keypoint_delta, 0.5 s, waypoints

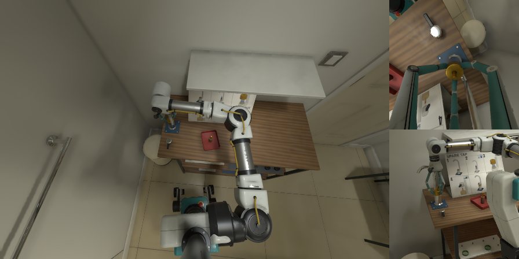R -156 854 446, 0 100 0, -40 0 92, 37, tips 0 -24 198, 22 12 199, -21 13 199. Camera 946, 0 91 41, 100 0 0

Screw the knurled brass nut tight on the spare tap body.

R500499500486501502514500501t500538485i452474475m546470475
